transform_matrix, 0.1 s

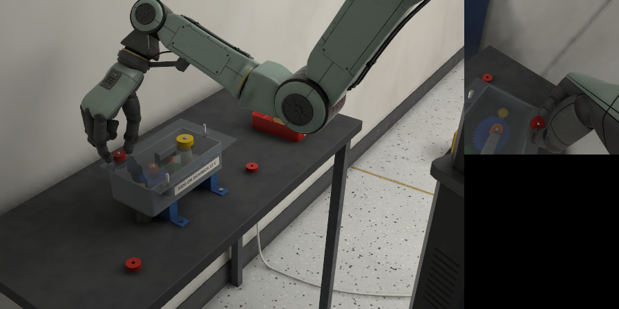R 482 358 935, 0 0 -100, -25 97 0, 13, tips 20 34 149, 20 79 150, 8 52 90, -13 49 80. Camera -471 643 1528, 74 -42 -53, -50 -87 0
matrix: -0.969 -0.247 -0.001 0.482 -0.247 0.969 0.001 0.358 0.001 0.001 -1.000 0.935; gripper: 0.013; thumb: 0.020 0.034 0.149; index: 0.020 0.079 0.150; middle: 0.008 0.052 0.090; ring: -0.013 0.049 0.080

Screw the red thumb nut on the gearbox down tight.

gripper: 0.011; thumb: 0.020 0.033 0.149; index: 0.021 0.074 0.150; middle: 0.008 0.053 0.089; ring: -0.013 0.048 0.079
